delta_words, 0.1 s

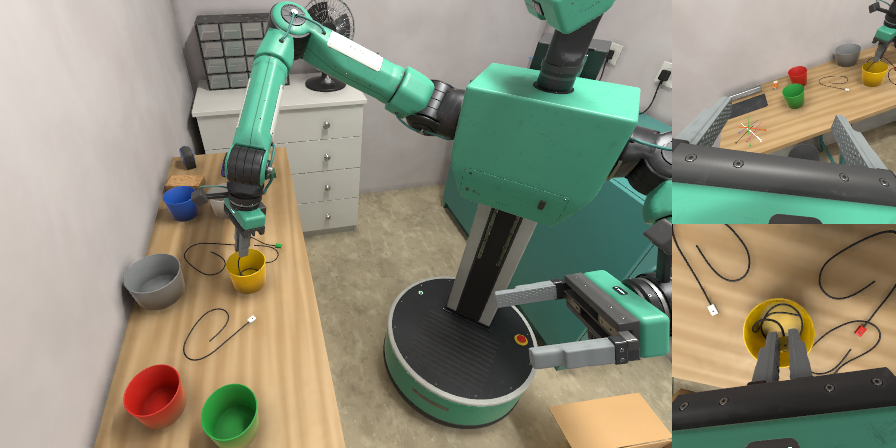R -213 585 602, -19 97 -12, -57 -1 82, 11. L 220 370 254, -96 27 0, 11 38 92, 110. Camera 693, 0 65 76, 100 0 0

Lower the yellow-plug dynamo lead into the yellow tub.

R right 5 down 34 near 5 tipaway 1 tipright 1 close 10 L down 1 near 1 tipaway 0
